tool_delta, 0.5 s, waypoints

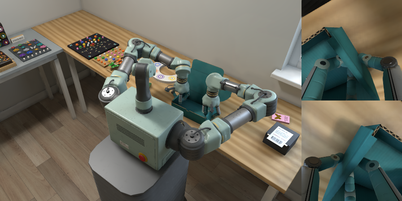R 298 1004 1008, 0 100 0, -79 0 62, 9, tips 0 -25 145, 5 -3 145, -5 -3 145. L 150 999 1122, 0 100 1, -78 -1 62, 8, tips 0 22 145, 6 -4 139, -6 -4 139. Base. Camera 1032, -2 66 75, 100 3 0

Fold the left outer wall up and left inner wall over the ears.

R500503500500500500515t500519491i471490477m528490477 L500503502500500500492t500482491i492506494m508505494 B500500500
